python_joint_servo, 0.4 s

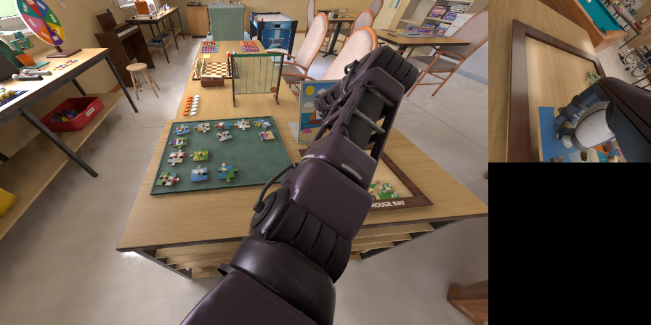R joints 22 113 -87 68 114 -73 135, 12 -669 61, 1 0 -100, -100 8 -1, 4, tips 12 29 104, 20 43 105, 5 48 105, -8 34 51, -18 34 46. Torso joints 589. Base. Head -60 48. Camera 89 -73 509, 34 -58 -74, -87 -50 0
arm.servo_j([0.377, 1.974, -1.513, 1.189, 1.988, -1.276, 2.349])
arm.gripper.move(0.004)
arm.move_thumb(0.012, 0.029, 0.104)
arm.move_index(0.020, 0.043, 0.105)
arm.move_middle(0.005, 0.048, 0.105)
arm.move_ring(-0.008, 0.034, 0.051)
arm.move_little(-0.018, 0.034, 0.046)
torso.move(0.589)
base.move(0.000, 0.000, 0.000)
head.move(-1.047, 0.836)

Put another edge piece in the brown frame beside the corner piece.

arm.servo_j([0.370, 1.970, -1.507, 1.199, 1.972, -1.271, 2.367])
arm.gripper.move(0.000)
arm.move_thumb(0.013, 0.035, 0.103)
arm.move_index(0.020, 0.041, 0.105)
arm.move_middle(0.006, 0.045, 0.104)
